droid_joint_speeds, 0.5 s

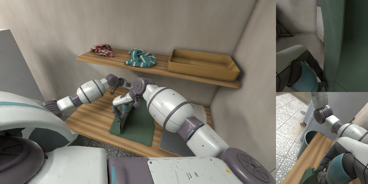R joints 79 47 -70 117 93 -66 -40, 521 -34 953, -1 2 -100, -21 98 2, 0, tips 22 54 150, 30 72 154, 6 69 153. L joints 52 20 -27 84 42 -41 -79, 914 114 884, 82 14 -56, -18 98 -2, 0, tips 24 -47 152, 27 -69 154, 9 -56 79. Torso joints 503. Base. Camera 99 -389 1504, 71 42 -57, 52 -85 2

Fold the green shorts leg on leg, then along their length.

[-0.13, 0.13, 0.02, -0.10, 0.05, 0.04, -0.28, 1.00, 0.000, 0.000, 0.000, 0.000, 0.000, 0.000, 0.000, 0.000, 0.000, 0.05, -0.08, -0.03, -0.11, -0.01, -0.04, 0.05, 1.00, 0.000, 0.000, 0.000, 0.000, 0.000, 0.000, 0.000, 0.000, 0.000, 0.000, 0.000, 0.000, 0.000]
